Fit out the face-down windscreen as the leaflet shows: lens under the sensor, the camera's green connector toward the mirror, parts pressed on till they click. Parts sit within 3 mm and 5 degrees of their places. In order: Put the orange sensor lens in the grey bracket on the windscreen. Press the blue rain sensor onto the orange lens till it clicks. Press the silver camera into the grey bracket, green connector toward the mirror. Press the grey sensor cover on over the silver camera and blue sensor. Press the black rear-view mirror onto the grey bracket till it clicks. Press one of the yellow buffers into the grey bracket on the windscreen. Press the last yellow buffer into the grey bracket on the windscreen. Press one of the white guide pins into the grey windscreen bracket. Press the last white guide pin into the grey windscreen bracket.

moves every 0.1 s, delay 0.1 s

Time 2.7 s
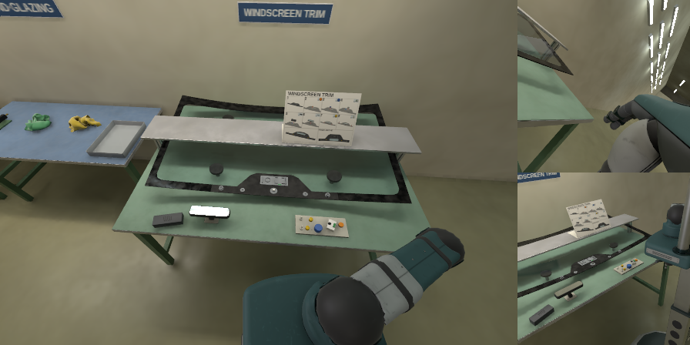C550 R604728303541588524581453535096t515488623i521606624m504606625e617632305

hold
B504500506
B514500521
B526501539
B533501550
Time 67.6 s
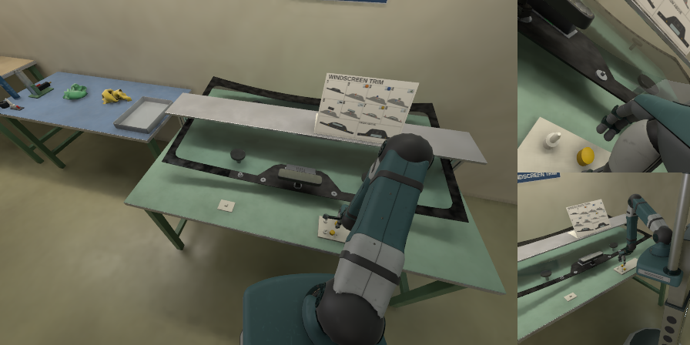C550 R595721369499600500549501587049t515514625i524579626m507578626e581579336

R500513500501500499500t500502500i500494500m500495500
Rt500503500
R500502500m500497499
R500500500500500500500t500509498i500496499m500496498
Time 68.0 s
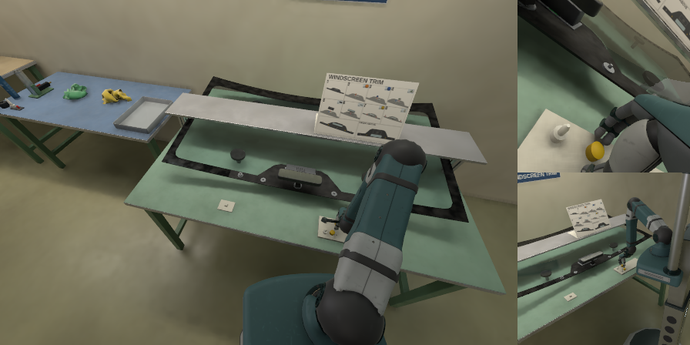C550 R595726369500600500549500587037t515520625i524572626m507572626e582585338

Rt500502500i500500499m500500499
Rt500504500i500495500m500496500
Rt500502501
Rt500504500
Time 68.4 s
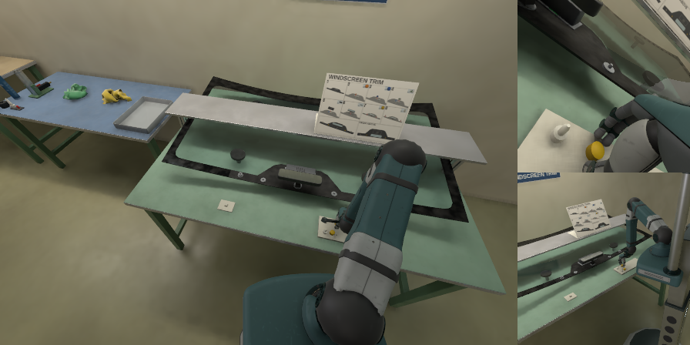C550 R595726369500600500549500587027t515525624i524567625m507567625e582585338

Rt500505500i500495500m500496500
Rt500505500i500495500m500496500
Rt500505500i500495500m500496500
Rt500505500i500494500m500496500
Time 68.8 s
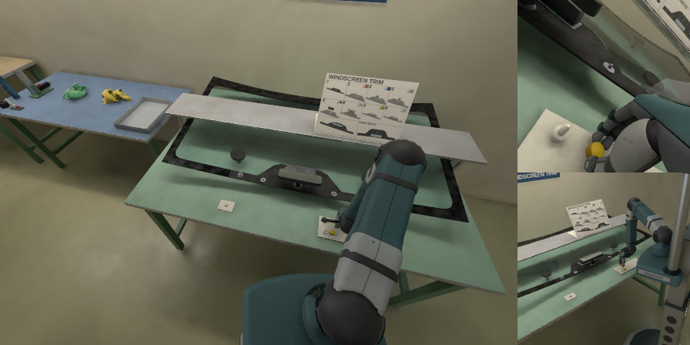C550 R595726369500600500549500587017t516530625i524562626m506563625e582585338

Rt500501499i500499499m499500500
Rt500505498i499498499m500499499
Rt501510497i499496498m500497498
R500499500t501511497i499494498m500496498
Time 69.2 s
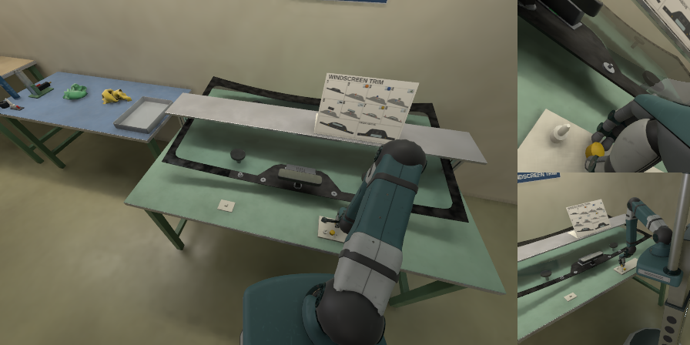C550 R595726369500600500549500587016t515531624i524562625m506562625e582585338

R500492500
R500484502
R500475513500498500500
R501469526500497500500
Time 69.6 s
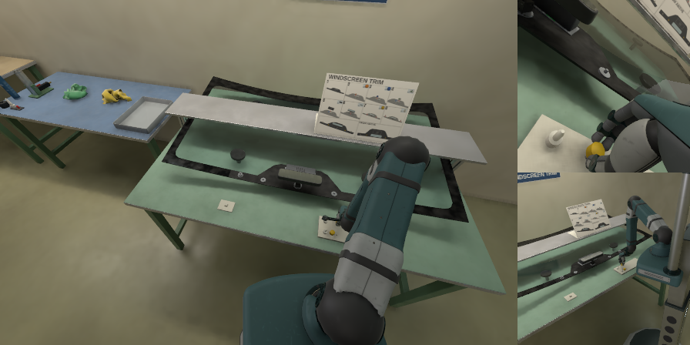C550 R595721369500600500549500587015t515532624i524561625m506562624e582582337

R501469541500496500500
R501472551500495500500
R501478555500495500500
R501485553500495500500
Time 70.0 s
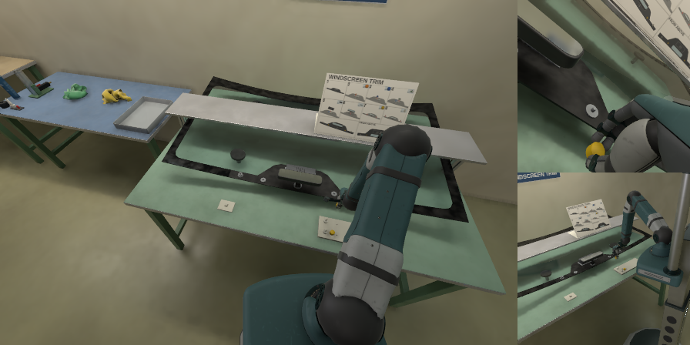C550 R596708391500600500542500591015t515532624i524561625m506562624e574573336

R500492541
R500498528501498500500
R500500514
hold
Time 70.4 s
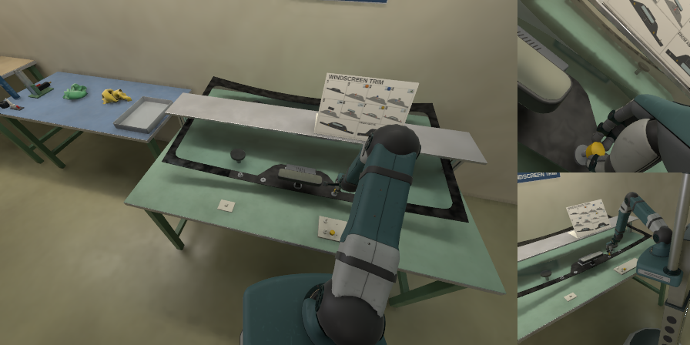C550 R596706404500600500539500592015t515532624i524561625m506562624e572575339

R499500500
hold
hold
hold
R500504500500502501500
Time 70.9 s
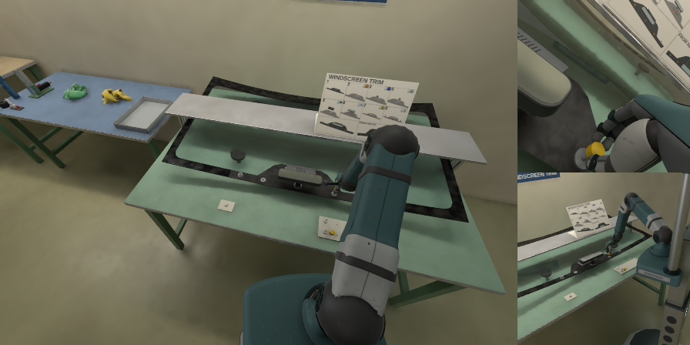C550 R596706404500600501539499592015t515532624i524561625m506562624e572575339

R500507500500503503500
R500508499
R500507499
R500505500500500500500
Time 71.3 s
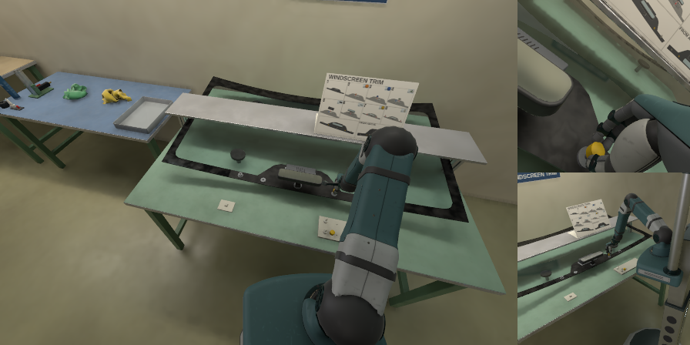C550 R596709403498600501542500591015t515532624i524561625m506562624e573578340

R500505500
R500505500
R501505500
R500505500
